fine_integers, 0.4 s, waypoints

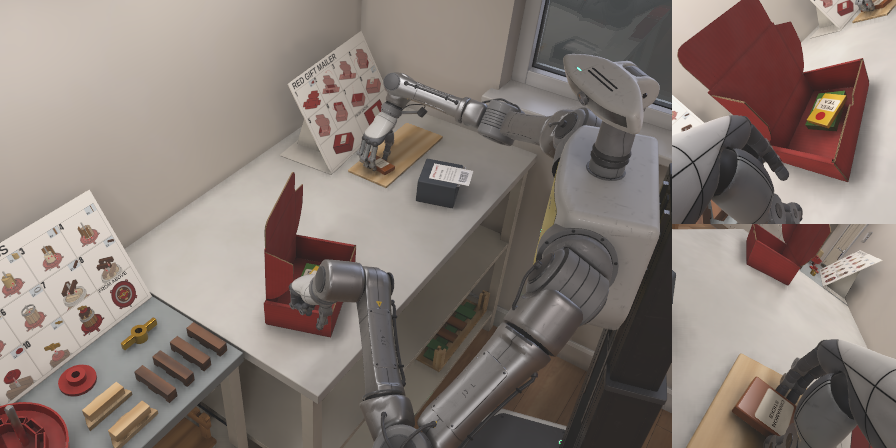R 622 -571 29, 0 0 -100, 45 89 0, 41, tips 14 20 134, 24 78 135, 7 78 135, -11 77 132. L 555 171 127, 0 0 -100, -81 59 0, 16, tips 15 -28 134, 16 -73 135, 7 -47 80, -11 -43 72. Base. Camera 188 1140 1257, 24 -73 -64, -95 -32 1
62226,-57099,2903,-7243,-30521,13,4128,1359,2008,13385,2445,7753,13545,674,7759,13486,-1124,7659,13170,55523,17075,12697,-14237,27993,70,1589,1483,-2794,13427,1618,-7313,13503,675,-4694,8009,-1086,-4344,7166,0,0,0

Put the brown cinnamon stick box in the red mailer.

62285,-56118,10937,-7590,-30516,-43,2624,1359,2809,13283,2402,7341,13472,676,7591,13448,-1121,7521,13149,55504,17078,12710,-14237,27992,57,1608,1407,-2796,13422,1592,-7359,13507,674,-4685,8033,-1089,-4344,7177,0,-2,-1
